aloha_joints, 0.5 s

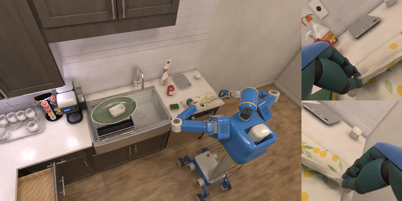R joints 36 87 -52 134 29 -51 83, 512 -248 987, 21 14 -97, 98 -2 21, 0, tips 15 40 125, 22 51 126, 4 49 126. L joints 44 69 -56 133 27 -66 82, 522 153 987, 20 -15 -97, -98 3 -20, 0, tips 17 -38 125, 22 -52 126, 4 -48 126. Torso joints 655. Base. Camera -391 1103 2475, 57 -30 -77, -39 -92 7
[0.769, 1.211, -0.977, 2.326, 0.467, -1.157, 1.433, 0.00, 0.017, -0.038, 0.125, 0.022, -0.052, 0.126, 0.004, -0.048, 0.126, 0.624, 1.523, -0.909, 2.343, 0.509, -0.887, 1.450, 0.00, 0.015, 0.040, 0.125, 0.022, 0.051, 0.126, 0.004, 0.049, 0.126, 0.655, 0.000, 0.000, 0.000]

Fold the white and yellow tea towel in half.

[0.699, 1.227, -0.991, 2.372, 0.385, -1.153, 1.468, 0.00, 0.021, -0.078, 0.103, 0.018, -0.025, 0.111, 0.006, -0.034, 0.117, 0.542, 1.535, -0.911, 2.387, 0.403, -0.883, 1.512, 0.00, 0.020, 0.078, 0.103, 0.018, 0.024, 0.111, 0.005, 0.035, 0.118, 0.655, 0.000, 0.000, 0.000]
